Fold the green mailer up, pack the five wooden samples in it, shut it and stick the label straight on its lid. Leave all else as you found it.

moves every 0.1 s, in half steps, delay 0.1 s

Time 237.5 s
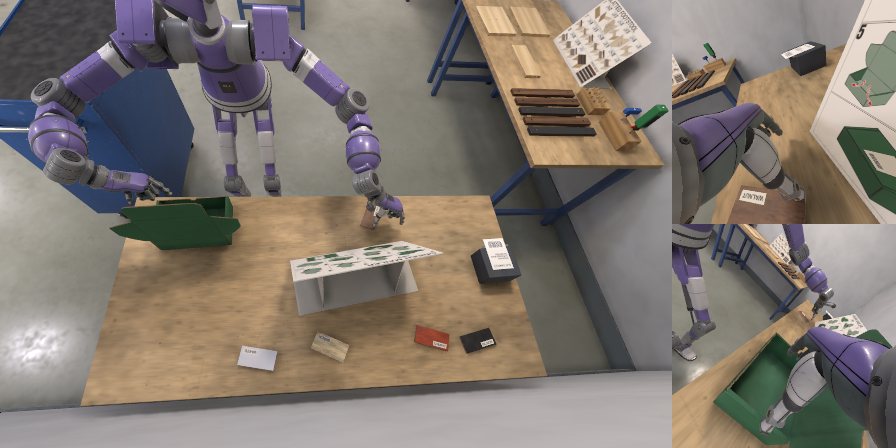C563 R368715376510599492596492525072t515488623i515605623m506543574r490540566e305676434 L564748380503597474401500489060t515504624i515402625m506456575r490460566e526691464

L469500526501532502500
L468500529501532502500
L470500528500532500500
L471500525500530500500
L474498522501528502500
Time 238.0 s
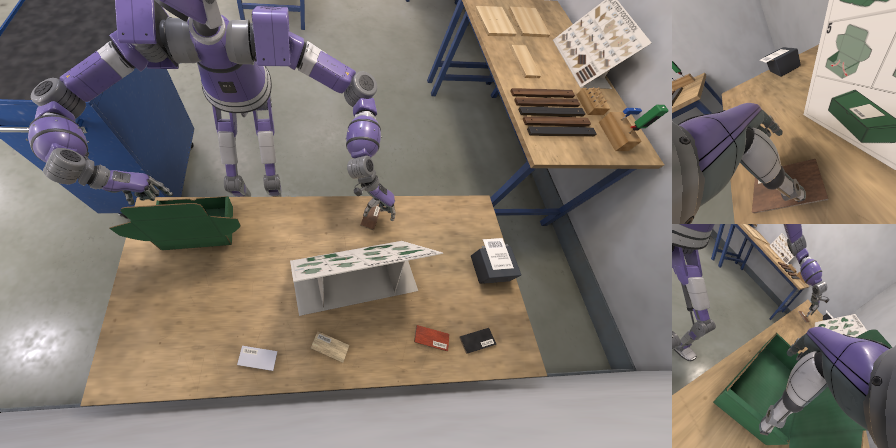C563 R368715376510599492596492525072t515488623i515605623m506543574r490540566e305676434 L556748387496597474402501518060t515504624i515402625m506456575r490460566e533684478

L481500518501520502500
L485500512501514502500
hold
L499500503
hold
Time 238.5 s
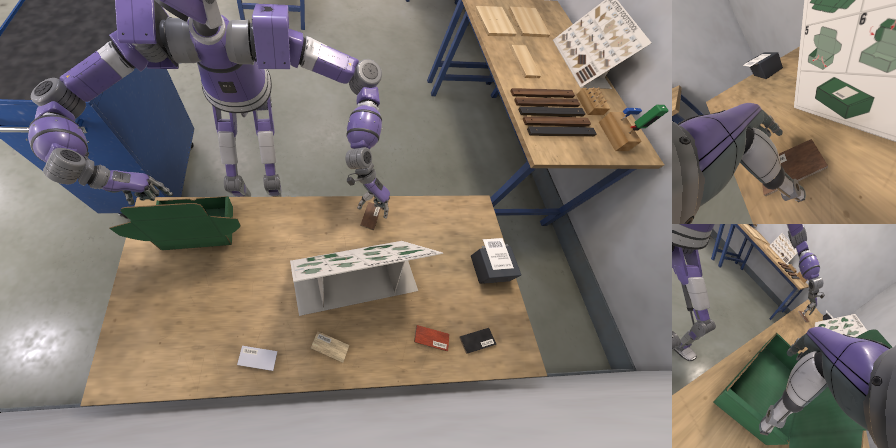C563 R368715376510599492596492525072t515488623i515605623m506543574r490540566e305676434 L550748391491597476406500534060t515504624i515402625m506456575r490460566e535678483

hold
hold
hold
hold
L501498497
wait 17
R500490506502506499500 L500520494t500499500i500501500e497510491
